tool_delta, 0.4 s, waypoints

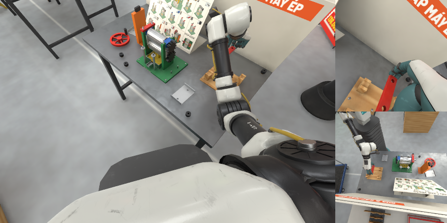R 289 456 557, 1 100 2, 71 -2 71, 83, tips 15 -2 125, 24 96 126, 6 96 125, -10 43 56, -22 42 51. Base. Camera 638, 0 89 46, 100 -1 0

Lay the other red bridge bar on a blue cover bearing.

R593453448499500501485t501525500i499488501m500488500r500500500l501500501 B500500500
